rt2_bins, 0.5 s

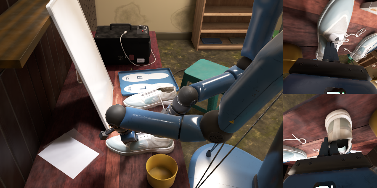R 395 14 57, 42 6 -91, -12 99 1, 8. L 487 94 74, -15 -44 -89, 37 -86 36, 1. Base. Camera 293 772 825, 19 -78 -60, -97 -25 1

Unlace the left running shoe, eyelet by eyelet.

0 128 128 128 128 128 128 255 143 113 139 128 128 128 255 128 128 128
